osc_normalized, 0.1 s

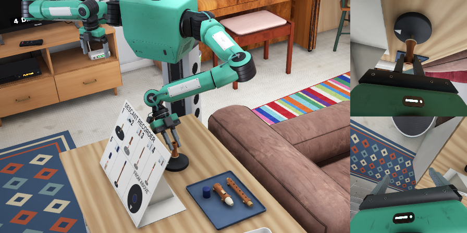R 404 -129 324, 0 0 -100, 0 100 0, 110. L 603 375 92, 32 59 -74, -88 47 -1, 24. Base. Camera 1870 1170 1180, -72 -44 -54, -49 87 -6

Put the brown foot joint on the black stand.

[0.000, 0.000, 0.000, 0.000, 0.000, 0.000, -1.00, -0.003, -0.003, -0.038, 0.000, 0.000, 0.000, 1.00, 0.000, 0.000, 0.000]
